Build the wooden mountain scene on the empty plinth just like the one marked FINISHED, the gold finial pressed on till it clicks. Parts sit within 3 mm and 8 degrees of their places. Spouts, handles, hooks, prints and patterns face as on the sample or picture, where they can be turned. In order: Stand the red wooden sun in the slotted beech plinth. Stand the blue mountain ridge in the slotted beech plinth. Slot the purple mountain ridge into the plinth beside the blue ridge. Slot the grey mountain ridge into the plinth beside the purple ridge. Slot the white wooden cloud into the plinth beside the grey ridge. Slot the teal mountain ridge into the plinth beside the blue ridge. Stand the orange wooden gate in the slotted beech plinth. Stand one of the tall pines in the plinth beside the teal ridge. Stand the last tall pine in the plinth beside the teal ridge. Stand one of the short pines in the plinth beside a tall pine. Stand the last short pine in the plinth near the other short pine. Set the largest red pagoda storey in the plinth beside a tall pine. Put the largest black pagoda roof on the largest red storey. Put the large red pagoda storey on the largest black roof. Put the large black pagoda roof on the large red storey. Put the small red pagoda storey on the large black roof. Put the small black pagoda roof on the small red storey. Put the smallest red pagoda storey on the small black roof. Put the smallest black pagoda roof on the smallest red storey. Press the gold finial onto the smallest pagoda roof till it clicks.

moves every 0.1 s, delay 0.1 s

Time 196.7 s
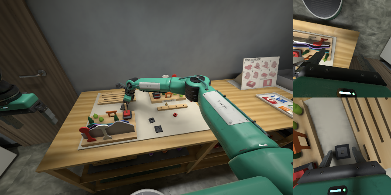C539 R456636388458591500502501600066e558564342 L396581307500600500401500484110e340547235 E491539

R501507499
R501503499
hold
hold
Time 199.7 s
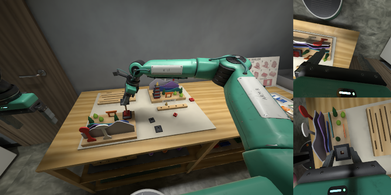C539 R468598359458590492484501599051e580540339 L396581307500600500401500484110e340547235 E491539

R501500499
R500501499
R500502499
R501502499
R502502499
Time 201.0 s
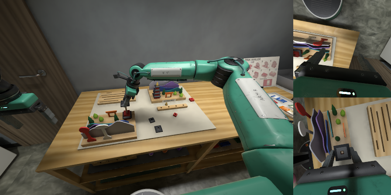C539 R468602359458590492484501599051e580542339 L396581307500600500401500484110e340547235 E491539

R501500499
hold
hold
R501504499
R501509499
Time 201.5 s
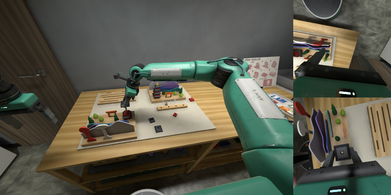C539 R468603359458590492484501599051e580543339 L396581307500600500401500484110e340547235 E491539

R501515499
R501519499
R501522499
R501521500e496509502
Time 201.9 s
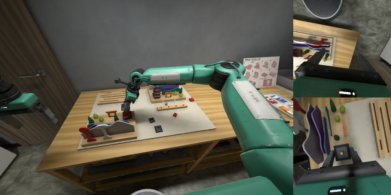C539 R468611359458590492484501599051e579547340 L396581307500600500401500484110e340547235 E491539

R501521499
R501518499
R501514499
R501508499
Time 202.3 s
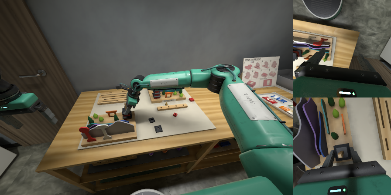C539 R468620359458590492484501599051e579550340 L396581307500600500401500484110e340547235 E491539

R501503499
hold
hold
R501499499500500500510
hold
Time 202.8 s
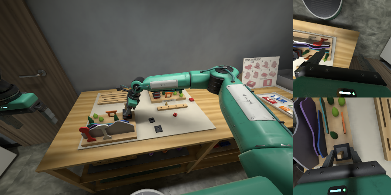C539 R468620359458590492484501599051e579551341 L396581307500600500401500484110e340547235 E491539

hold
hold
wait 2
R501493500
R503487500
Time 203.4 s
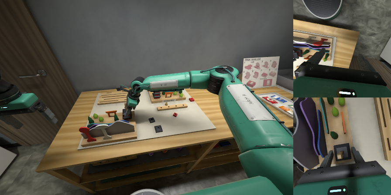C539 R468620359458590492484501599061e579550340 L396581307500600500401500484110e340547235 E491539

R510484502
R519485506500500499500
R533486512501500497500
R543487516501499496500
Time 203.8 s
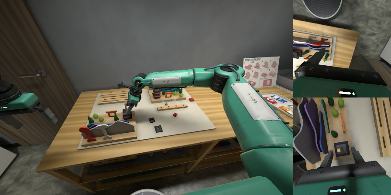C539 R473614361459591493484501599061e585547339 L396581307500600500401500484110e340547235 E491539

R550490518501499495500e529494491
R552493519501499495500e528493490
R552494519501499495500
R553495519501499495500
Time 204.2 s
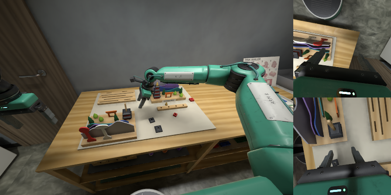C539 R495610369465594494482500598061e599545334 L396581307500600500401500484110e340547235 E491539

R553496519501499495500
R554497520501499495500
R553498520501499494500e520498489
R553499520501500494500e517497490
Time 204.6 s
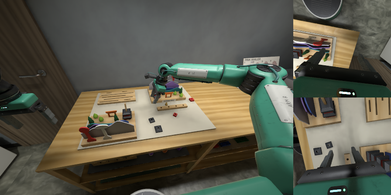C539 R518609378473596495481500598061e610545328 L396581307500600500401500484110e340547235 E491539

R552500519501500495500e517500490
R553501519501499495500e515502491
R554502520501499495500e513502492
R553503520501499495500
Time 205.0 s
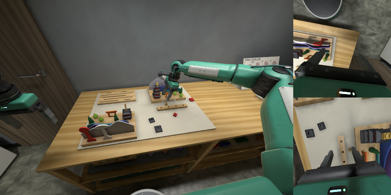C539 R540609387480598495480500598061e618545324 L396581307500600500401500484110e340547235 E491539

R552505520501499495500
R553506520501499494500
R552507519501500494500
R552510519502500495500
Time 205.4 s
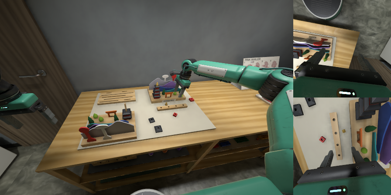C539 R563612396487599496478501598061e622547321 L396581307500600500401500484110e340547235 E491539

R551513519502499495500e502504499
R550515519502499495500
R546518517501499495500
R541523514501499496500
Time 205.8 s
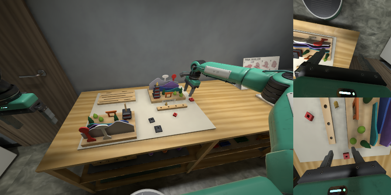C539 R585619405494600498477500597061e623550321 L396581307500600500401500484110e340547235 E491539

R529525511501500497500
R518524507501500497500
R508517503
R503511500
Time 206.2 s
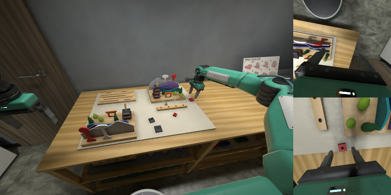C539 R597630409499600499477501597061e622555322 L396581307500600500401500484110e340547235 E491539

hold
hold
R500499499
hold
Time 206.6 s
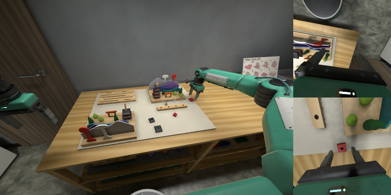C539 R597632409499600499477501597061e622556322 L396581307500600500401500484110e340547235 E491539

hold
hold
R499499498
hold
R499499499
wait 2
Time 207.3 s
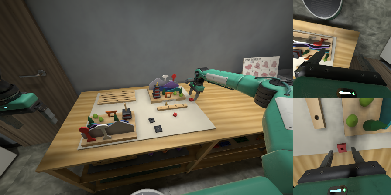C539 R597632409499600499477501597061e622556322 L396581307500600500401500484110e340547235 E491539

hold
R500503498500500500485
R500508498
R501513499500499500500
R500515500
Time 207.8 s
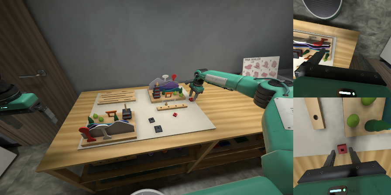C539 R597635409499600499476501597046e621557322 L396581307500600500401500484110e340547235 E491539

R500512499
R500507498
R500502499
hold
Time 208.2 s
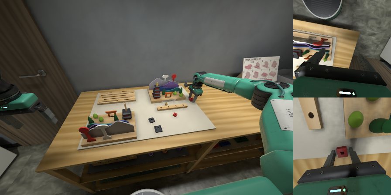C539 R597639409499600499476501597046e621559323 L396581307500600500401500484110e340547235 E491539

hold
hold
R500499499501500500473
hold
hold
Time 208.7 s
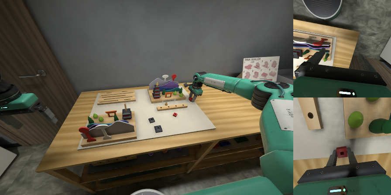C539 R597639409499600500476500597031e621559322 L396581307500600500401500484110e340547235 E491539

hold
R500499499
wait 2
R500492499
R498484498
R491472495
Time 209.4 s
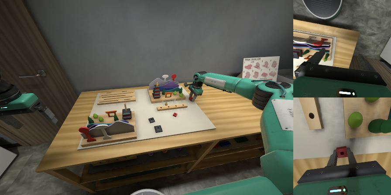C539 R596636409499600500476500597031e622558322 L396581307500600500401500484110e340547235 E491539

R483463492e500481499
R474459488499501500500e499478498
R465462485e497482500
R459467483e495483501
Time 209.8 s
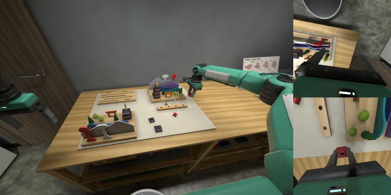C539 R585620404499600499477500597031e623549321 L396581307500600500401500484110e340547235 E491539

R456471482500501501500
R454474481
R453477480
R452480480500501500500
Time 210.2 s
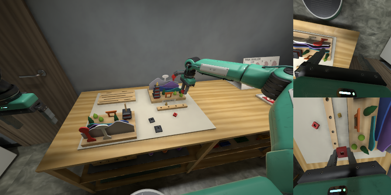C539 R565609397499600500478500597031e620543322 L396581307500600500401500484110e340547235 E491539

R451482480
R450484480e479487511
R451485479499501500500
R451486479
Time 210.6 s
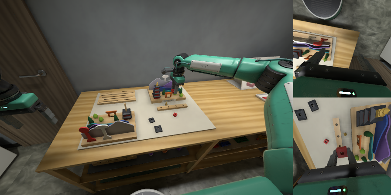C539 R544602388499600499479500598031e612538326 L396581307500600500401500484110e340547235 E491539

R450488479
R450490479500501501500
R450490479e469489511
R450491480500501500500
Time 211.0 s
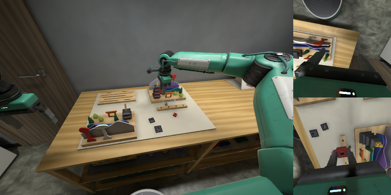C539 R522597379499600499480501598031e600533330 L396581307500600500401500484110e340547235 E491539

R449492479500501500500
R449494479
R450495479500501501500
R450496479e459494508
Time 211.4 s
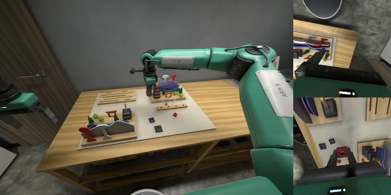C539 R499594371499600499482501598031e584530335 L396581307500600500401500484110e340547235 E491539

R450498479500501500500
R451500480
R455502481
R464504484500501501500
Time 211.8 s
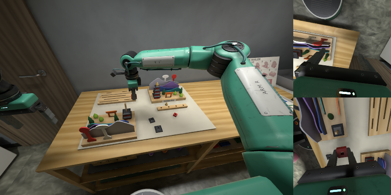C539 R478595362500600499483501598031e566529337 L396581307500600500401500484110e340547235 E491539

R473506488
R484507492
R492506495
R498503498
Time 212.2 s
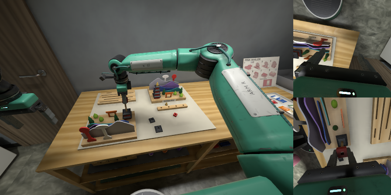C539 R469598359499600499484501599031e559530338 L396581307500600500401500484110e340547235 E491539

hold
R501500500
hold
R501499499
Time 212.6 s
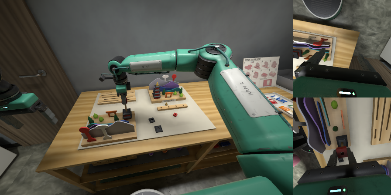C539 R468599359499600499484501599031e558531338 L396581307500600500401500484110e340547235 E491539

hold
R502498499
hold
R502499499
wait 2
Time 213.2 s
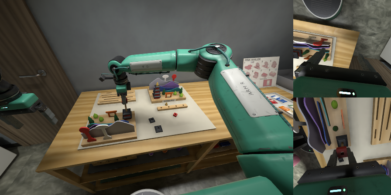C539 R469598359499600499484501599031e559531338 L396581307500600500401500484110e340547235 E491539

hold
R501500500
R501502500
R501503500
R501502499
R501502499
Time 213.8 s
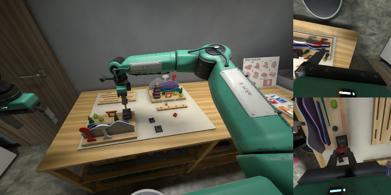C539 R469600359499600499484501599031e559531338 L396581307500600500401500484110e340547235 E491539

R501502499501500500500
R501503499
R501502499
R501502499
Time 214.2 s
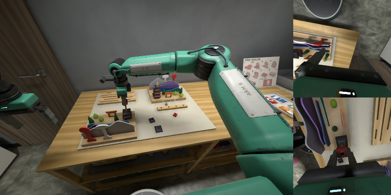C539 R469601359499600500484500599031e558532338 L396581307500600500401500484110e340547235 E491539

R501503499
R501503499
R501502499
R502501499
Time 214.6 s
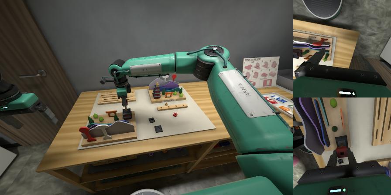C539 R469603359499600500484500599031e558533338 L396581307500600500401500484110e340547235 E491539

hold
hold
hold
R501505499e497501500
R501511499
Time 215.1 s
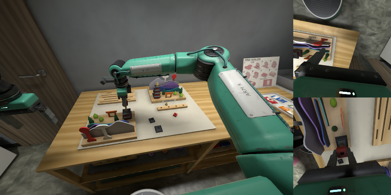C539 R469603359499600500484500599031e558533338 L396581307500600500401500484110e340547235 E491539

R501517499
R501521499
R501523499
R501521499
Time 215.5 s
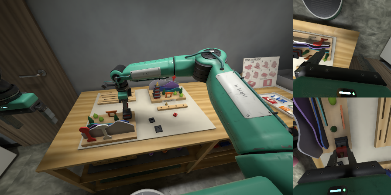C539 R469611359499600500484500599031e558537339 L396581307500600500401500484110e340547235 E491539

R501515499
R501509499
R501504499
hold
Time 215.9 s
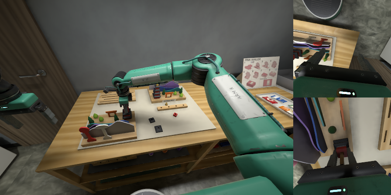C539 R469618359499600500484500599031e557540340 L396581307500600500401500484110e340547235 E491539

hold
R501499499500500500527
hold
hold
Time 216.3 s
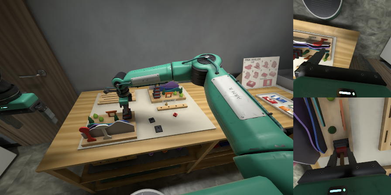C539 R469618359499600500484500599052e557540340 L396581307500600500401500484110e340547235 E491539

hold
hold
hold
R501493499
R501486499
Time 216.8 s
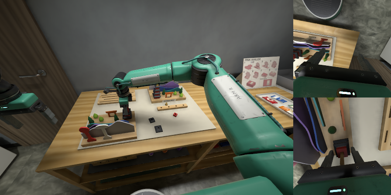C539 R469617359499600500484500599058e557539340 L396581307500600500401500484110e340547235 E491539

R501478499
R502472499
R505465498
R511462496
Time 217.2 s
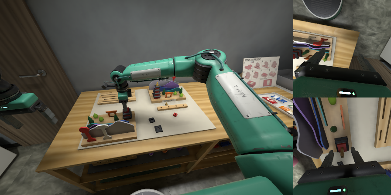C539 R469605359499600500484500599058e559534339 L396581307500600500401500484110e340547235 E491539

R523471491e521482495
R534485486e532487495
R543502483500499500500e540497496
R548516482e544505496
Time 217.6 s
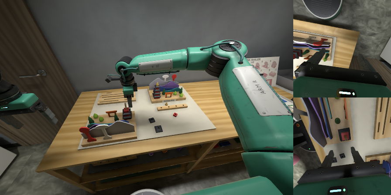C539 R483599353499600500483500599058e573528336 L396581307500600500401500484110e340547236 E491539

R547524482e542509496
R544528482499500500500e539512495
R543532482
R542534483
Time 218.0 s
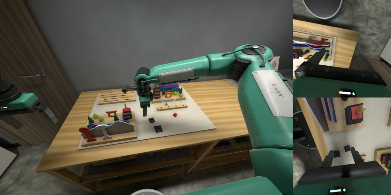C539 R502611346499600499483500598058e591533334 L396581307500600500401500484110e340547235 E491539

R539534484500499500500
R535533485
R527529489
R520524492e514511496
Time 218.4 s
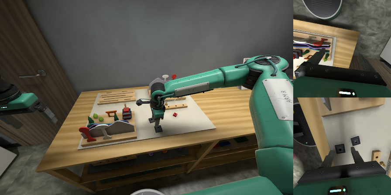C539 R516625340499600499482500598058e604540331 L396581307500600500401500484110e340547235 E491539

R512518495e505508499
R506511497e503504500
R502505498
hold
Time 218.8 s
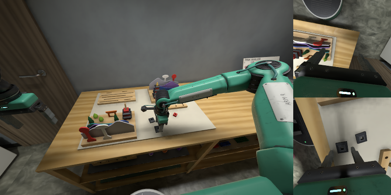C539 R520631338499600499482501598058e606542330 L396581307500600500401500484110e340547235 E491539

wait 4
R501500500
hold
hold
hold
R500504499
